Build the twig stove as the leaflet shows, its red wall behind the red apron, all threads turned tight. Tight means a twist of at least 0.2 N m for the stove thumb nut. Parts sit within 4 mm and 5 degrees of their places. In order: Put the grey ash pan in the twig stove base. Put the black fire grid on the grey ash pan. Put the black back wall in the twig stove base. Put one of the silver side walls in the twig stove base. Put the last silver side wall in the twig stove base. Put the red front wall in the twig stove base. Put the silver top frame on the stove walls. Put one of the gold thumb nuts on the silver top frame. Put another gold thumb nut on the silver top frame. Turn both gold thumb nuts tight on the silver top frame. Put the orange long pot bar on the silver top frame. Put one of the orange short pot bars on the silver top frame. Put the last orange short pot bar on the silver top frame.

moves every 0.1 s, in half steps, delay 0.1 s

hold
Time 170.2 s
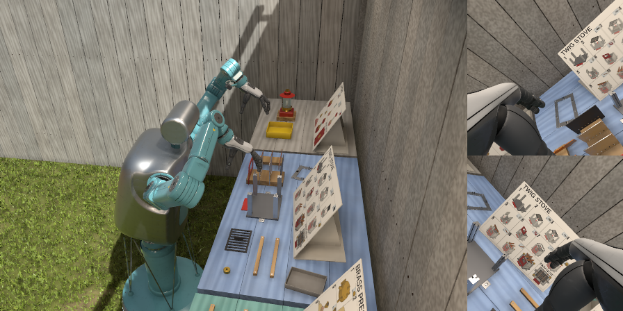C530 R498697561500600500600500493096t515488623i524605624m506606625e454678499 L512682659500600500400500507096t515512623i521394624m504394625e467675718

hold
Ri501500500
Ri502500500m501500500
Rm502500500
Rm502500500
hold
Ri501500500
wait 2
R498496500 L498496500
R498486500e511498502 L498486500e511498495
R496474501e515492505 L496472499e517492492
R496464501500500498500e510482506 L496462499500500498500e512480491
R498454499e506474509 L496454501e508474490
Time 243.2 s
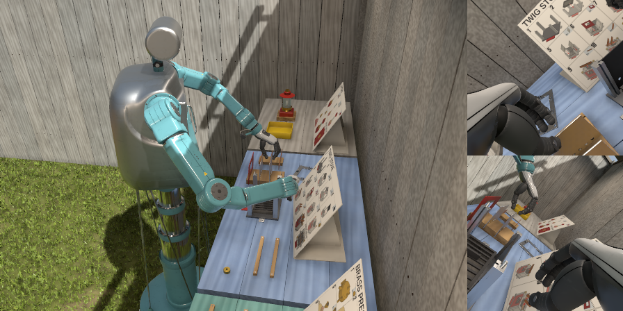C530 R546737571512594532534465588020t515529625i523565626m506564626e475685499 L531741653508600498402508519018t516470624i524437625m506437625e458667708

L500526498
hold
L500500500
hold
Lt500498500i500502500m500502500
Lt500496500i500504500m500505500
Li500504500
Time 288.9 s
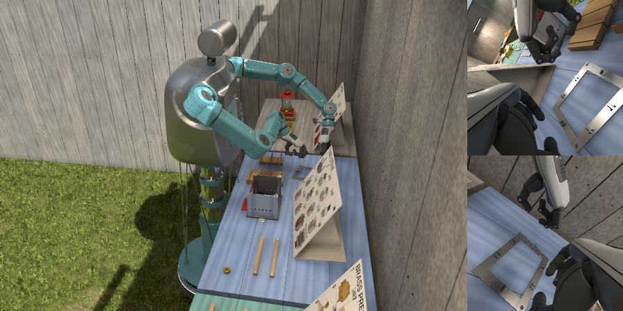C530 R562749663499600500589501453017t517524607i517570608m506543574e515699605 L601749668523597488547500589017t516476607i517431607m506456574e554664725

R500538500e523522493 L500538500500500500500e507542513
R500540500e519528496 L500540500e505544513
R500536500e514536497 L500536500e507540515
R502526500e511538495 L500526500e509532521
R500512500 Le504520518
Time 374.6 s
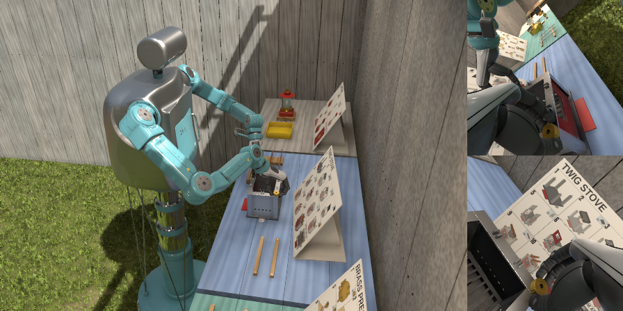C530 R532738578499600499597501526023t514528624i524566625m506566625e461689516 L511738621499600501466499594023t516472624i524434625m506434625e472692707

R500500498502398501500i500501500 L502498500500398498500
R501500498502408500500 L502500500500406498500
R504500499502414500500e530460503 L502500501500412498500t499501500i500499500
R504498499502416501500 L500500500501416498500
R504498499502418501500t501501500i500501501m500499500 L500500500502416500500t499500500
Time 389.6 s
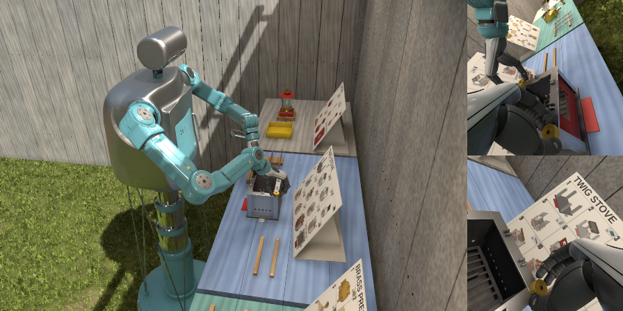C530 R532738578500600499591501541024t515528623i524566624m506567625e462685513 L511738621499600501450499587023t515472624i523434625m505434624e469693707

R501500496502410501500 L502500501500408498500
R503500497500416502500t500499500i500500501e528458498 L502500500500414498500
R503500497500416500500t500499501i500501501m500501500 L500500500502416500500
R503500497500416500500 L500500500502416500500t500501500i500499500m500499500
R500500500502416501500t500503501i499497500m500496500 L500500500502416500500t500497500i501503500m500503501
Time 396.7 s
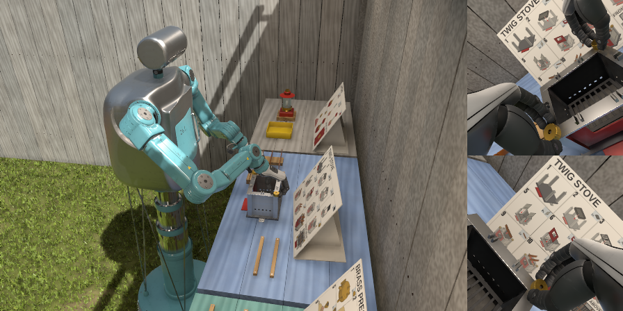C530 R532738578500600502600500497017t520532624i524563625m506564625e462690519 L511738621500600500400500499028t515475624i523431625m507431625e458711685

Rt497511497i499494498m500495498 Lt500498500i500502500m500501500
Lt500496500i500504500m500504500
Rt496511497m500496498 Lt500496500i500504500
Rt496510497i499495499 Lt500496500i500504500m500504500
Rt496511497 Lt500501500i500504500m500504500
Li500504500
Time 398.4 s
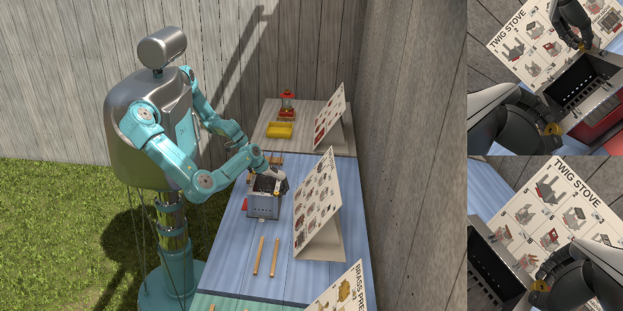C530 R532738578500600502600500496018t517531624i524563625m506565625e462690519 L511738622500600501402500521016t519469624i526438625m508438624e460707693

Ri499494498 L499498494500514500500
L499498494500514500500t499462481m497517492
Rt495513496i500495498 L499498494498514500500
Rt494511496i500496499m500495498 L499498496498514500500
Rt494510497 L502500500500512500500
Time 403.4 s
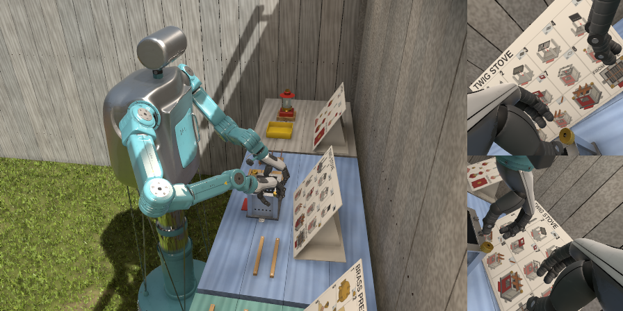C530 R526721543532594514586466539032t516523624i524571625m506570625e434673482 L532730578500600501400500499032t515477624i524430625m506430625e481696645

L503536497e510494510
L500522500e506496509
L500508502500500500500
hold
hold
hold
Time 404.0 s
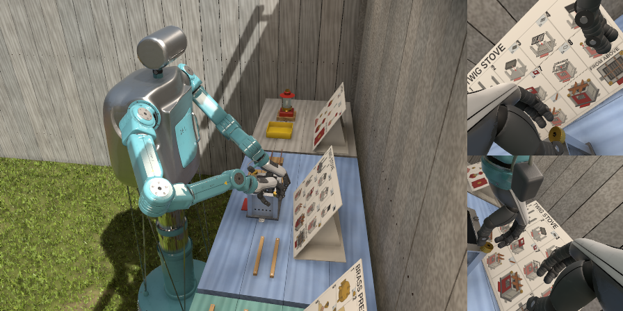C530 R526722543531594514586466539032t516523624i524571625m506570625e434672482 L532734578500600500400500498032t515477624i524430625m506430625e483695646

L500504500
L500510502e503500503
L500512502e505498505
L500510502e507496504
L500512500e505496503
L500510500e503498503
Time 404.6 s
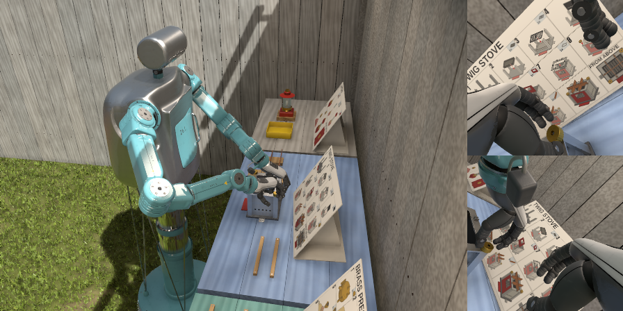C530 R526722543531594514586466539032t516523624i524571625m506570625e434673482 L532737578500600500400500498032t515477624i524430625m506430625e484695647

L500504500e502498501
hold
hold
Lt500498500i499501500
Lt500492498i499504499m500503499
Lt500496500i500505500m500504500
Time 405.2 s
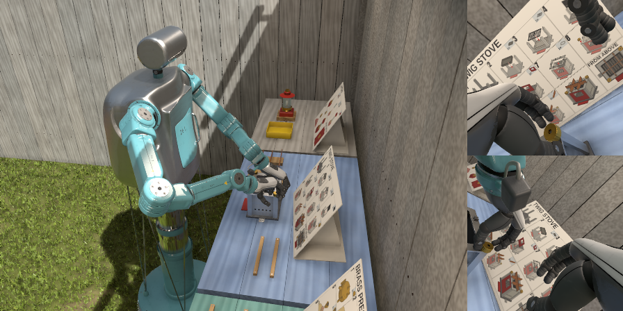C530 R526721543531594514586466539032t516523624i524571625m506570625e434673482 L532738578500600500400500499030t515476624i524431625m506430625e484695648

Lt500498501
Lt500504501i500503501m500503501
Li500504500m500504500
Li500505500m500504500
Li500501500m500504500
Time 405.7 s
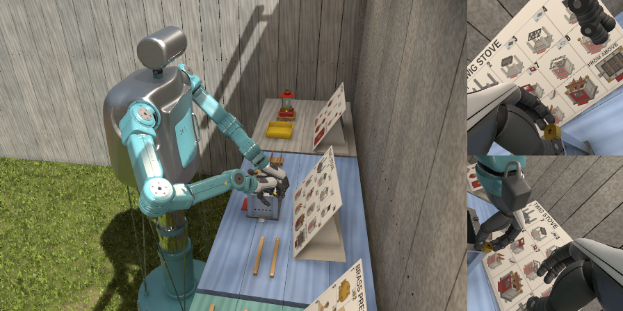C530 R526722543531594514586466539032t516523624i524571625m506570625e434673482 L532738578500600500400500499024t515475624i524437626m506436625e484695648

Lm500504501
Lt500498500i500502499m500499500
Lt501485496i499509497m500505497
Lt503470490i497516494m499513493
Lt505461482i496522491m499519490
Li496522491
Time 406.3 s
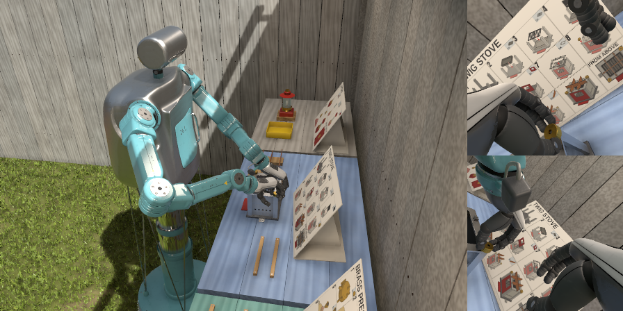C530 R526722543531594514586466539032t516523624i524571625m506570625e434673482 L532738578500600500400500498017t516471623i524438625m506439624e484695648

L500500498500506500500t504463482i496523491m499519491
L500500498498520500500
L499500496498530500500t502462482
L498500492498534500500
L496500493498530500500
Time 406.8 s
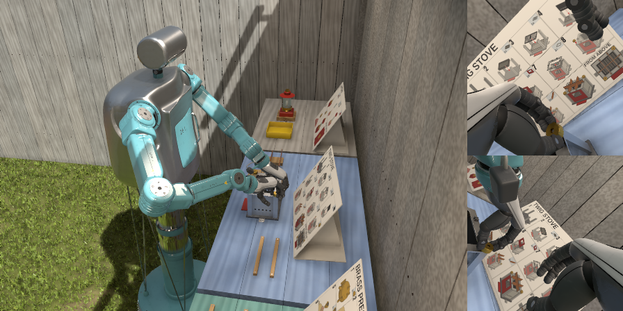C530 R526721543531594514586466539032t516523624i524571625m506570625e434673482 L533738579501600501401500512017t520471624i525439626m510440625e485695652

L496500493498522500500
L496500493499518502500
L496500491499514502500
L494498491498514500500
R500500498 L494498491498514500500
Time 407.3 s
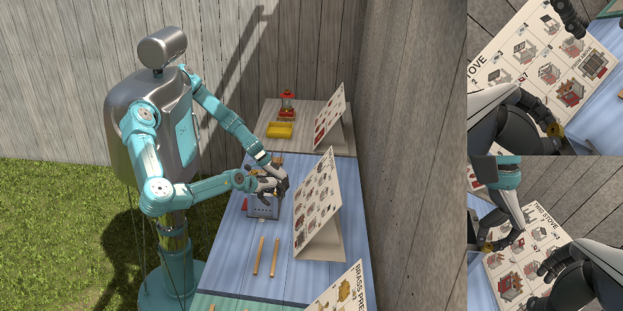C530 R526721543531594514586466539032t516523624i524571625m506570625e434673482 L533738579500600501404500528016t516471624i524439626m510441624e487694656

L494498491499518502500
L494498491499526502500
L494498491498528500500
L491498490498524500500t502461481m496515492
L491498490499518502500
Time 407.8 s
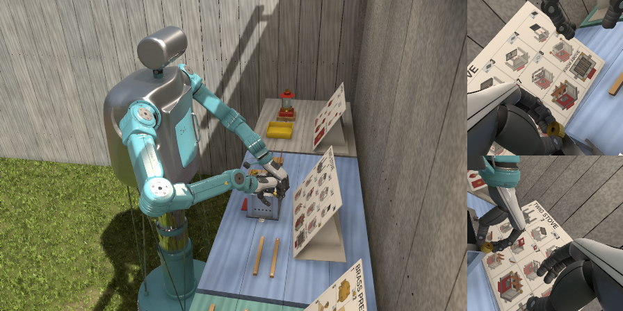C530 R526722543531594514586466539032t516523624i524571625m506570625e434672482 L533738579501600501410500544016t518471624i524438626m509442624e488693660

L492498492499514502500
L500500498500498500500t501462481i496524489m499512493
hold
Li499526488
hold
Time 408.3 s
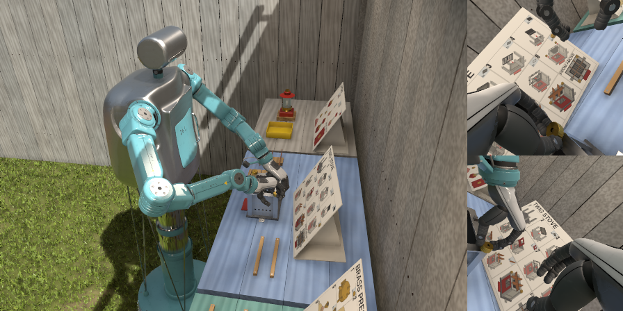C530 R526721543531594514586466538032t516523624i524571625m506570625e434672482 L533738579501600501412500547015t517471624i516438625m505444623e488693660

hold
Lt499473489i495518493m499506497
Lt507500501i495505498m500495503
Lt508511504i496497501m500494504
Lt508510503i499497500m501494503
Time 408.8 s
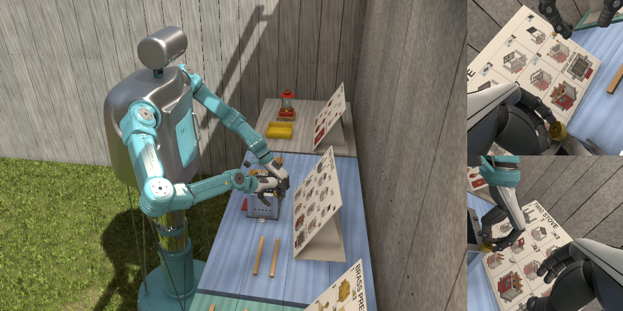C530 R526722543531594514586466539032t516523624i524571625m506570625e434672482 L534738579501600501412500547004t508463621i524438626m506448621e488693660

Lt509509502i499497500m500495501
Lt506504500i499498500m500496500
Lt503506500i499494500m500490501
Lt501507500i500494499m501486501
Lt499503501m501487502
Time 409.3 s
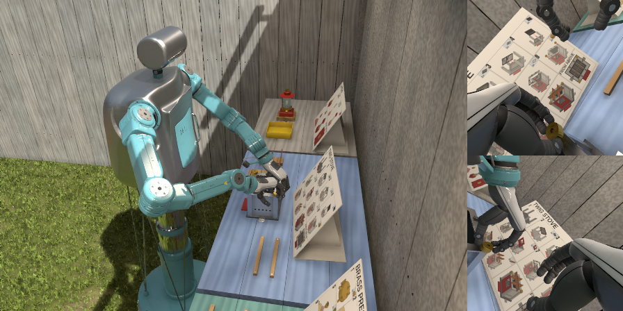C530 R526721543531594514586466539032t516523624i524571625m506570625e434672482 L533738578501600501412500547027t517476624i523432626m506437624e488693660

L500500502t498500501i501499500m500495501
hold
hold
hold
L500496500t500498500i500501500
L500476500t500493500i500506500m500504501
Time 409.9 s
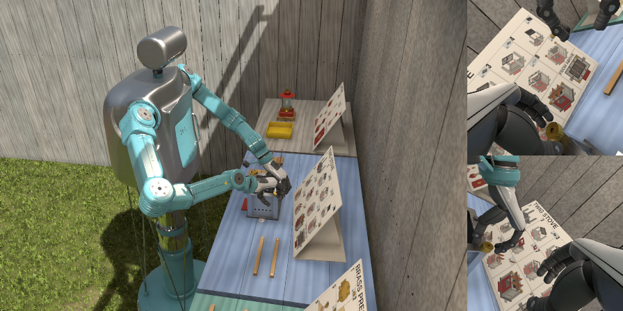C530 R526721543531594514586466539032t516523624i524571625m506570625e434673482 L533738579501600501412500547033t515477625i524430626m506429625e488693660

L501454506
L504448528500498498500t500494500i500505500m500505500
L506456554500496498500t500496499i500503499
L508482580500494500500t501487496i499507498m500507497
L510508596500492500500t499500500i500501500m500502500
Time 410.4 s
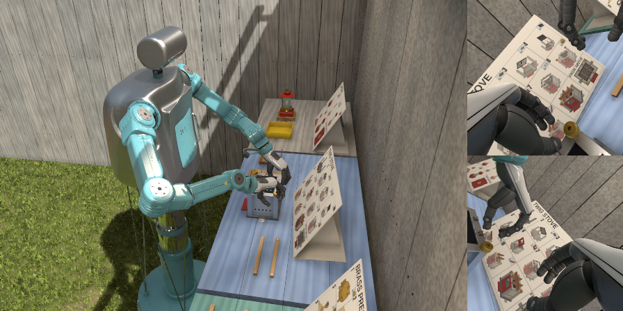C530 R526721543531594514586466539032t516523624i524571625m506570625e434672482 L534727586502600500411502546018t516469624i523437625m506435625e490692669

L511520602500492498500t499503501e482502590
L511520602500492498500i501497501e478496591
L513520602500492498500e473492586
L513520602500492498500e470490583
L511520602500492498500
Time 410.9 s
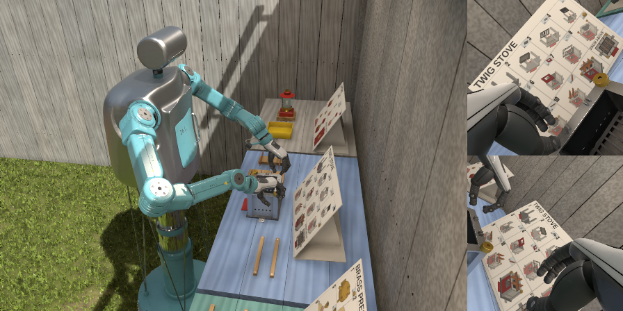C530 R526721543531594514586466539032t516523624i524571625m506570625e434672482 L537732614504600500408504539017t515469624i524437625m506437625e483691693

L511520602500492500500
L511520602500492498500
L511520602500492498500
L511522602500492498500
L513520602500492498500
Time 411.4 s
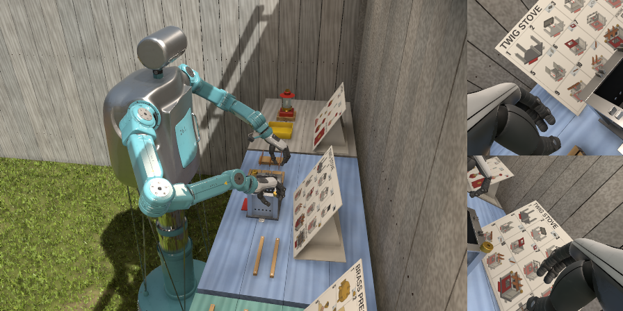C530 R526721543531594514586466539032t516523624i524571625m506570625e434673482 L541737641505600499405505532018t515469624i524437625m506437625e473685712

L513520602500492498500
L511520602498494499500e470458550
L512520604500494498500
L512520604500492498500
L511520602500492498500
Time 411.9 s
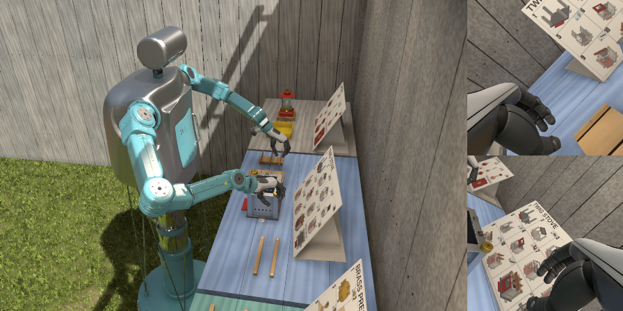C530 R526721543531594514586466539032t516523624i524571625m506570625e434672482 L544743669507600499404507526018t515469624i524437625m506437625e465675725

L513520600500492498500
L511530592500492498500
L510544578500494498500
L505562548
L502570518500498500500
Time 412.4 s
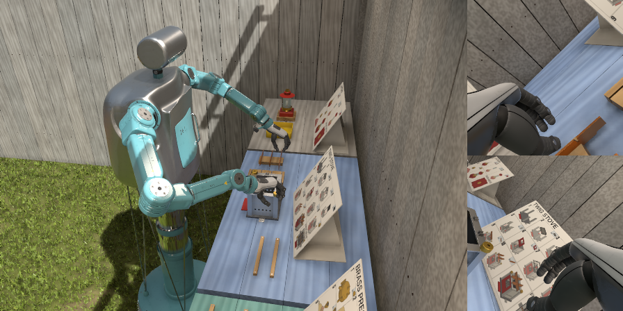C530 R526721543531594514586466539032t516523624i524571625m506570625e434673482 L548752693509600498402509519018t515469624i524437625m506437625e462673727

L500562502
L500544500
L500524500
L500508498
hold
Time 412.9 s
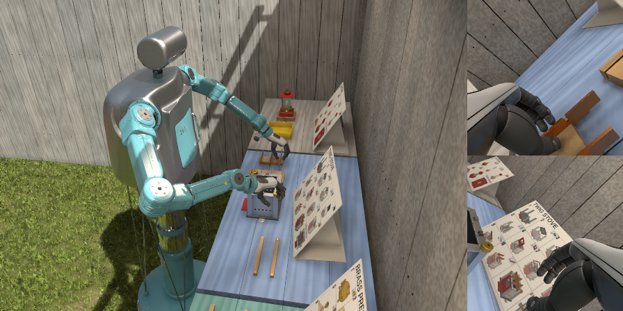C530 R526721543531594514586466539032t516523624i524571625m506570625e434673482 L548764694509600498402509519018t515469624i524437625m506437625e463680723

L500500500
Lt500496500i500503500m500503500
Lt500494500i500505500m500505500
Li500505500m500505500
Lt500495500i500506500m500505500
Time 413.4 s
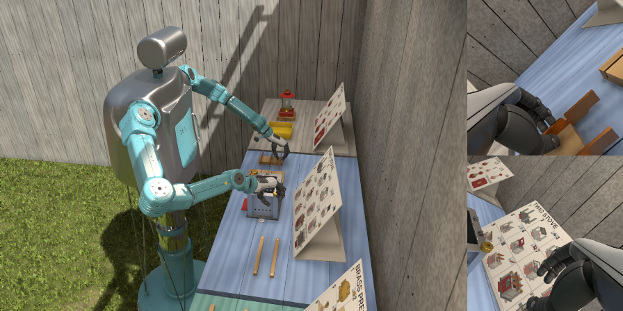C530 R526721543531594514586466539032t516523624i524571625m506570625e434673482 L548764694509600498402509519009t515465624i524441626m506441625e463680723

Lt500495500i500506500m500505500
Lt500495500i500506500m500505500
Lt500495500i500505500m500506500
Lt501495498i499503498m500502498
Lt501487495i498506497m500504497
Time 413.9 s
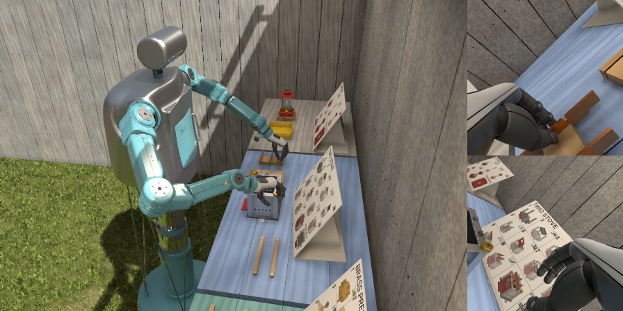C530 R526721543531594514586466539032t516523624i524571625m506570625e434673482 L548764694509600498402509519000t515461625i525447626m506446626e463680723

Lt502480491i497509495m499507495
Lt502480491m499509495
L500494500i497511496m499510495
L500474500
L500450498
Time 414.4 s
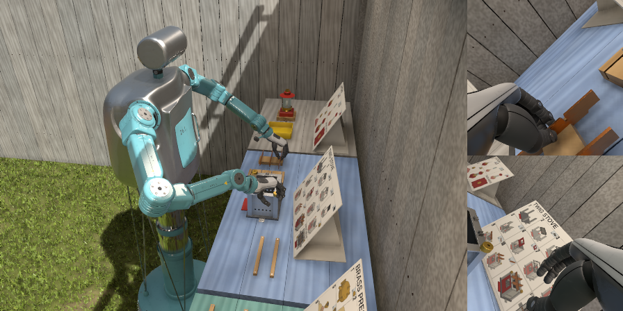C530 R526722543531594514586466539032t516523624i524571625m506570625e434673482 L548762694509600498402509519000t515459624i524447626m506446625e463679724

L497432486
L494424473
L486432448
L481446424e503490503
L477456411
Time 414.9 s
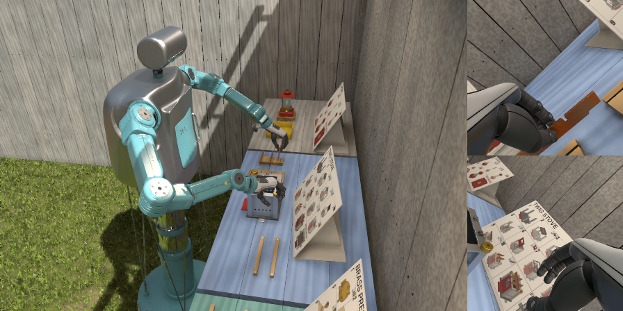C530 R526721543531594514586466539032t516523624i524571625m506570625e434673482 L545745683509600499402509519000t515459624i524447626m506447625e462672728

L476460405
L474464403
L474466403
L476466403
L476464403
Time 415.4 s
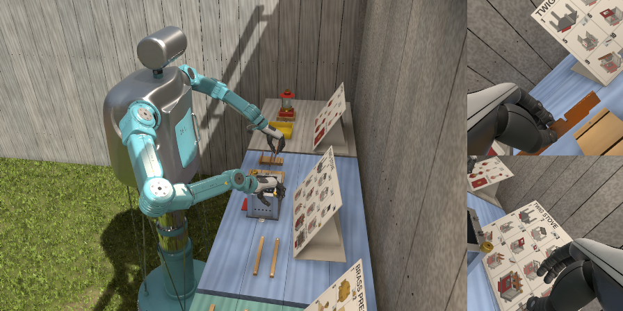C530 R526722543531594514586466539032t516523624i524571625m506570625e434673482 L538735658509600499402509519000t515459624i524447626m506447625e466680722

L476464403
L474466403e538536442
L474464403e540534435
L476464403e541534427
L476466403e541532419
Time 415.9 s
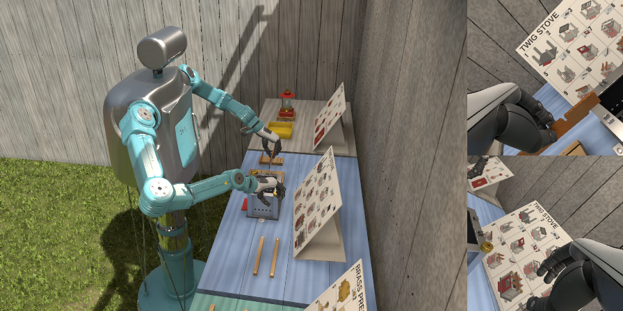C530 R526722543531594514586466539032t516523624i524571625m506570625e434673482 L531725632509600498402509519000t515459624i524447626m506447625e475690705

L474464403e539526413
L474464403e536520408
L476468407e534514406
L479482417e524510417
L482498430
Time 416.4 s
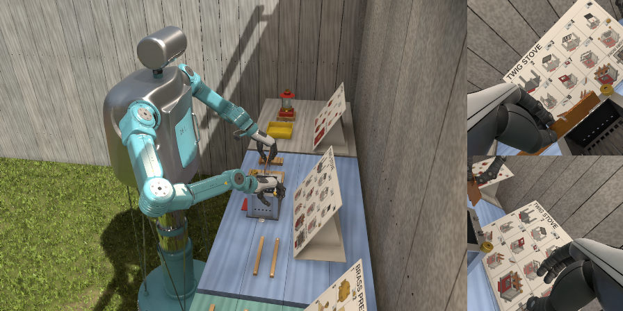C530 R526722543531594514586466539032t516523624i524571625m506570625e434673482 L524717607509600499402509519000t515459624i524447626m506447625e484695681

L487516454
L492532475
L495540489
L499542494
L500540498
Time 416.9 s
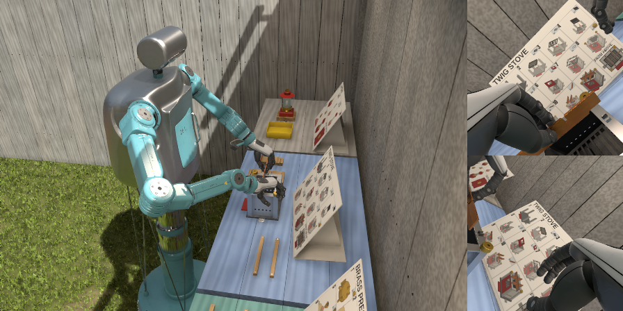C530 R526722543531594514586466539032t516523624i524571625m506570625e434672482 L522725600509600499402509519000t515459624i524447626m506447625e482698675

L500536500
L500522500
hold
hold
hold
L499502502498500500500
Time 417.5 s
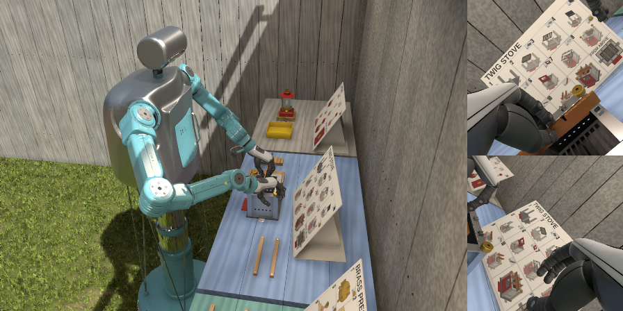C530 R526722543531594514586466539032t516523624i524571625m506570625e434672482 L522731599509600498402509519000t515459624i524447626m506447625e480700676

L499504502496498499500i497511495m500508496
L499506502496496499500
L498506500
L500506500
L500508500
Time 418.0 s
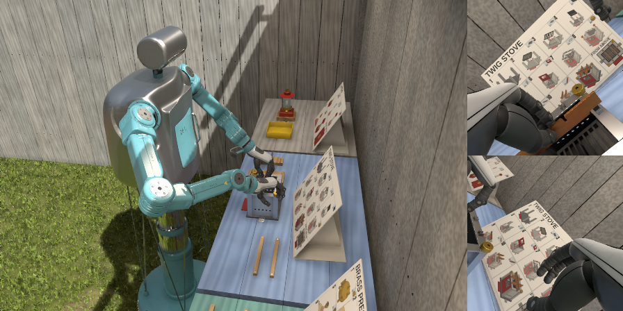C530 R526722543531594514586466539032t516523624i524571625m506570625e434672482 L521732600509600496402510517000t515459624i523447625m507446625e479701677

L500510500
L500510500
L500510500
L500510500
L500500500
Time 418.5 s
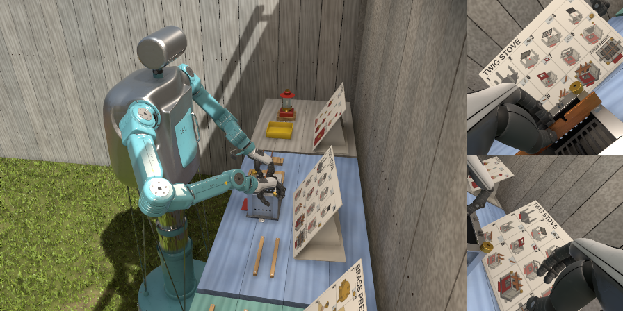C530 R526721543531594514586466539032t516523624i524571625m506570625e434672482 L522734600509599496402510517000t514459624i523447625m507446625e478701677

L500498500500500500500
L500500500
hold
hold
hold
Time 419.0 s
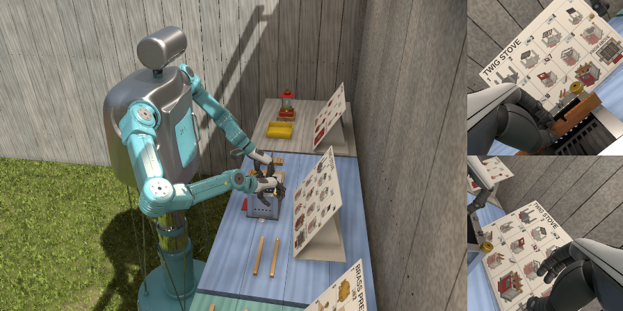C530 R526721543531594514586466539032t516523624i524571625m506570625e434672482 L521734600510599496402510517000t514459624i523447625m507446625e478701677

L500490500
L500480500t504481493m498509496
L500484500
L500494500
hold
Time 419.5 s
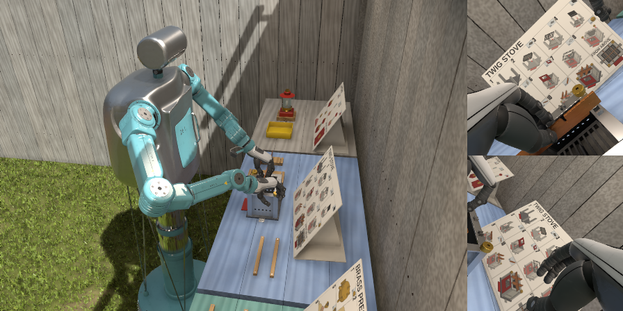C530 R526721543531594514586466539032t516523624i524571625m506570625e434672482 L521732600509599496402510517000t514459624i523447625m506446625e479701677

hold
L500500500502498500500
L500500498503496497500
L500502498503496497500
L500506498
L500508500
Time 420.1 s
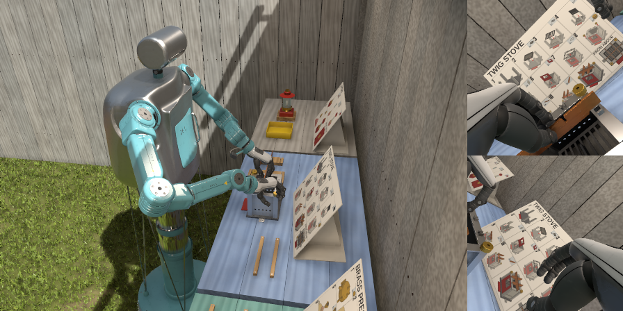C530 R526722543531594514586466539032t516523624i524571625m506570625e434672482 L522732600511599498402511515000t514459624i523447625m506446625e479701675

L500510500
L500512500
L500512500
L500510500
L500510500
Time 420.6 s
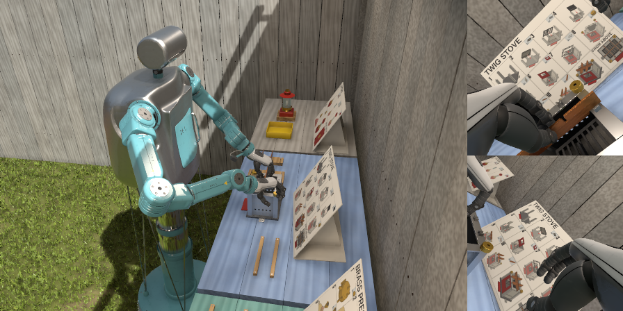C530 R526722543531594514586466539032t516523624i524571625m506570625e434672482 L522735600511599498402511515000t514459624i523447625m506446625e478702676

L500508500
hold
hold
Lt502490497i499505498m500505498
Lt499500500i500501500m500501500
Lt500501500i500499500m500499500
